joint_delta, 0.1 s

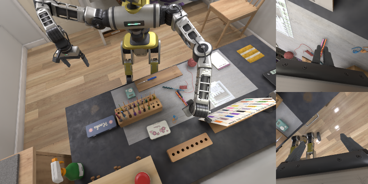R joints -7 112 19 123 -65 88 -143, 323 -336 254, 0 0 -100, 0 -100 0, 110. L joints 84 29 -106 40 103 -102 43, 494 333 54, -47 4 -88, 47 -83 -30, 10. Torso joints 348. Base. Camera 822 113 835, -47 -12 -87, -6 99 -10

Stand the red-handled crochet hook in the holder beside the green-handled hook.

L499507500517498506511501 B500500500
